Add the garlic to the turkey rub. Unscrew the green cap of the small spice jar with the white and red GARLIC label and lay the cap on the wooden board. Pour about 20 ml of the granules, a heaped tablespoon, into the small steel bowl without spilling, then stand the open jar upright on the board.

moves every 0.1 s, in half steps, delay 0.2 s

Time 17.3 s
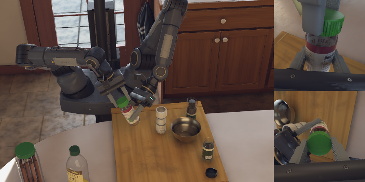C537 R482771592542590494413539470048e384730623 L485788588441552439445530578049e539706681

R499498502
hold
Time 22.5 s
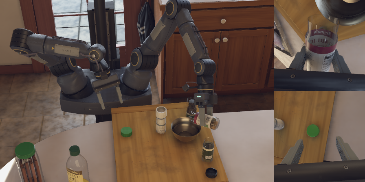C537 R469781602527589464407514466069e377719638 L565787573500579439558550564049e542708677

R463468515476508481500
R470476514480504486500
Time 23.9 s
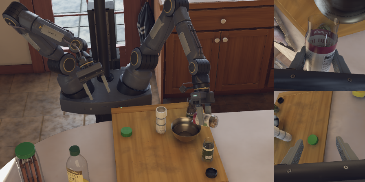C537 R458772606540569440408526469069e366708672 L564786574509573433564548561049e540706680

L496494504490500488500
L497494505490500488500
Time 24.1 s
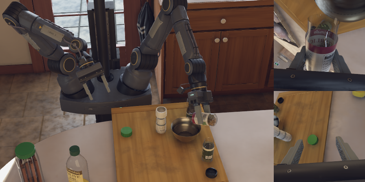C537 R458772606540569440408526469069e366708672 L564785574514568429567546558049e538705682

L495492506490500488500
L493492505492500489500
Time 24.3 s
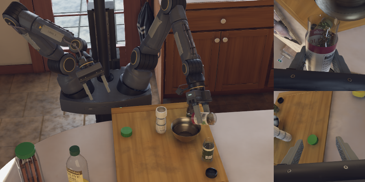C537 R458772606540569440408526469069e366708672 L563785574517565426569545556049e537705682

L494492504492500489500
L494494504492500489500
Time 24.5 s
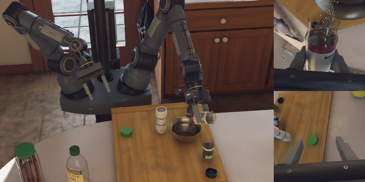C537 R458772606540569440408526469069e366708672 L563784575520562424571544554049e535704682

L495492506492500489500
L496490507490500488500e462492487
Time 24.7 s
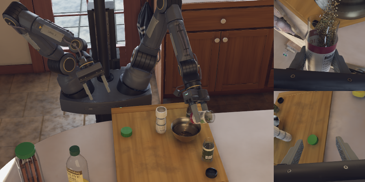C537 R458772606540569440408526469069e366708672 L562783575522558422573543553049e532703681

L496490507490500488500
L493490505489500486500
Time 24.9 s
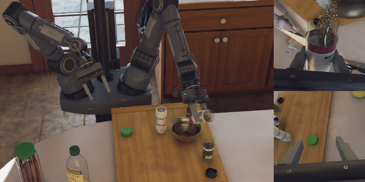C537 R458772606540569440408526469069e366708672 L562783575524555420575541552049e528702681

L495490506489500486500
L495490506489500486500
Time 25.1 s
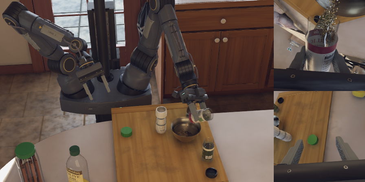C537 R458772606540569440408526469069e366708672 L561782576527551418577540550049e524701679

L496490507492500489500
L497494505495500493500
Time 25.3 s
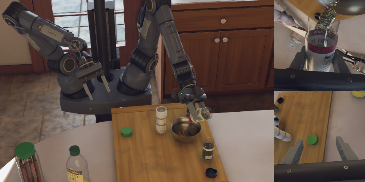C537 R457772606540569440408526469069e366708672 L560781576529546416579537548049e520700678

hold
hold
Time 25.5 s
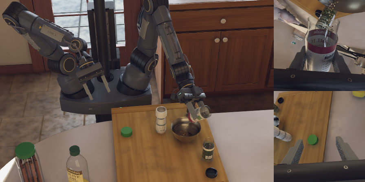C537 R457772606540569440408526469069e366708672 L560780577531542415581535547049e518700677

hold
hold
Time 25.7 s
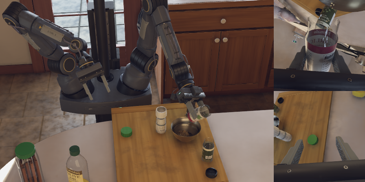C537 R457772606540569440408526469069e366708672 L560780577532541414581535547049e517700676

hold
hold
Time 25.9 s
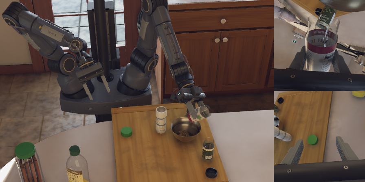C537 R458772606540569440408526469069e366708672 L560780577532541414581535547049e517700676

hold
hold
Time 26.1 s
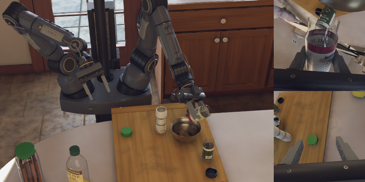C537 R458772606540569440408526469069e366708672 L560780577532541414581535547049e517700676

hold
hold
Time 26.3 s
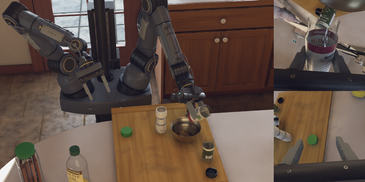C537 R458772606540569440408526469069e366708672 L560780577532541414581535547049e517700676

L501498503501500503500
L502500501502498505500
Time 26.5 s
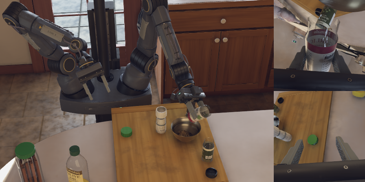C537 R458772606540569440408526469069e366708672 L560780577532541414581535547049e517700676

L504500500507498508500
L505500498511498514500
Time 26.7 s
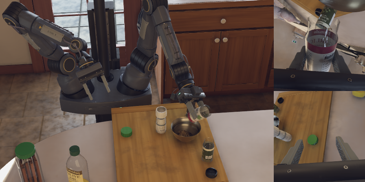C537 R457772606540569440408526469069e366708672 L560780577532541415581535547049e517700677

L507500499514498521500
L509500500514498521500
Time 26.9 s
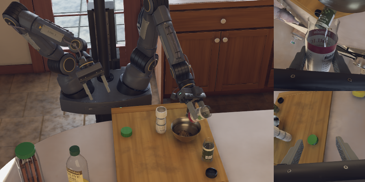C537 R457772606540569440408526469069e366708672 L561780577531544416579537549049e519700677

L509500500513496518500
L507500499512496517500
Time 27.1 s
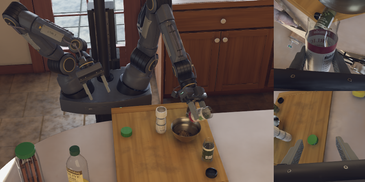C537 R457772606540569440408526469069e366708672 L561780576528551419576540551049e523700680

L507498499513496518500
L509496500515496519500
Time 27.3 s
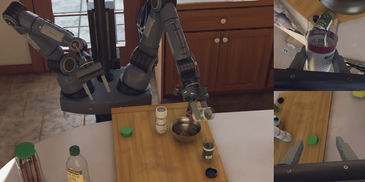C537 R458772606540569440408526469069e366708672 L563781576525557422572543554049e528701682

L505498498516498522500
L504498496517498524500
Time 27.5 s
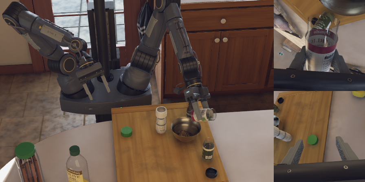C537 R458772606540569440408526469069e366708672 L564781575523562425568545558049e532702683

L504498497511490528500
L502498501502474532500
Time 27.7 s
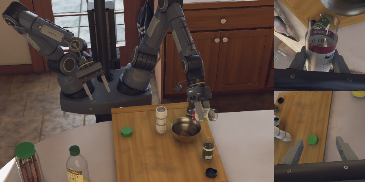C537 R458772606540569440408526469069e366708672 L565781575518569430564546562049e534703683

L501498503494456542500
L499498502491442554500
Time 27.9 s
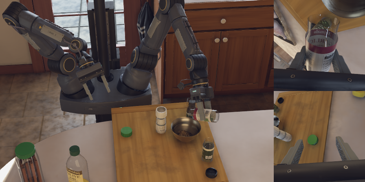C537 R458772606540569440408526469069e366708672 L565781574513574433557550566049e535704681

L499498502489430562500
L499498502488428563500
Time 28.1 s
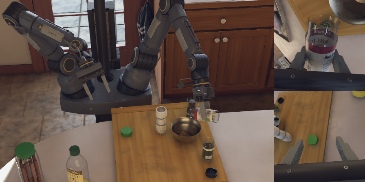C537 R458772606540569440408526469069e366708672 L566781575512574434537558572049e535704681

L499498502489430562500
L499498502492442552500
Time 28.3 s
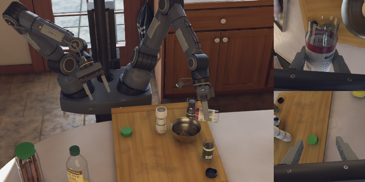C537 R458772606540569440408526469069e366708672 L566781575512574434503566575049e534704680

L488492510490460542500
L464478527487484534500
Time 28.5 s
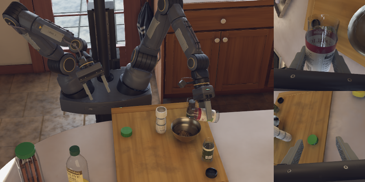C537 R458772606540569440408526469069e366708672 L566781575512574434468566568049e533703680

L445466542483504529500
L436460546480510530500
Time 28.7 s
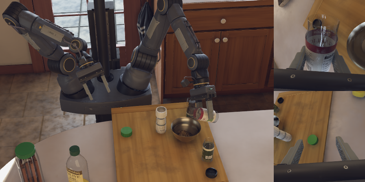C537 R458772606540569440408526469069e366708672 L565780575510574433446561559049e533703681

L435462545482512531500
L431464548485512530500
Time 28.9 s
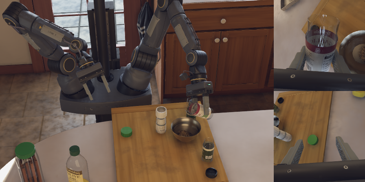C537 R458772606540569440408526469069e366708672 L559777579502570429440558555049e534703688

L431470552485512530500
L423480560488514532500
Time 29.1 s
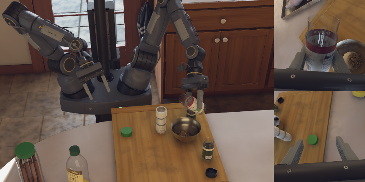C537 R458772606540569440408526469069e366708672 L552773584491564424435554554049e534702696

L421490563494516533500
L417496566496516534500
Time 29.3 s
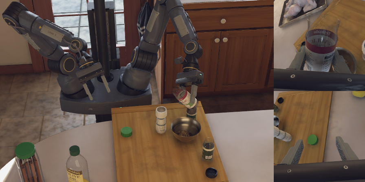C537 R458772606540569440408526469069e366708672 L544770590481558421431550553049e533703704

L415500567496516534500
L418502564499516533500
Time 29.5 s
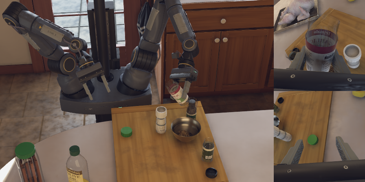C537 R458772606540569440408526469069e366708672 L535768596469553421429542556049e533704711

L425512560501518534500
L435536552503518535500
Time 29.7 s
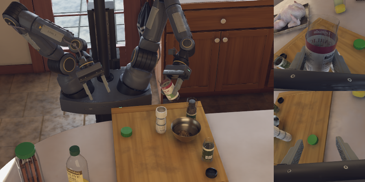C537 R458772606540569440408526469069e366708672 L526768604458546422427534559049e532706717

L447560543503518533500
L459576533507518530500
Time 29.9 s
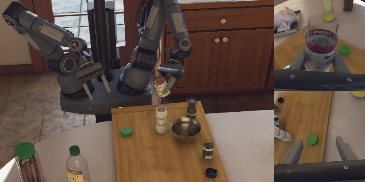C537 R457772606540569440408526469069e366708672 L518769610448541425427525564049e532707720

L468586524507518526500
L478592516506512519500
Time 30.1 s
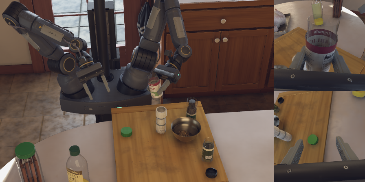C537 R458772606540569440408526469069e366708672 L512776615438534429429515569049e534705715

L486592511504508513500
L492582507
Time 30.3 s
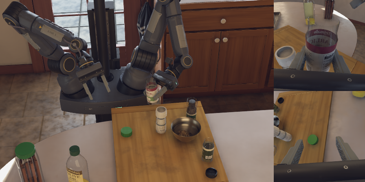C537 R458772606540569440408526469069e366708672 L508785617431529434432505573049e534702696

L496570504501502503500
L497548505
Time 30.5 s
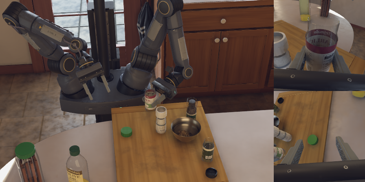C537 R457772606540569440408526469069e366708672 L507795618427526436434501575049e534705673

L498528504
L499512502
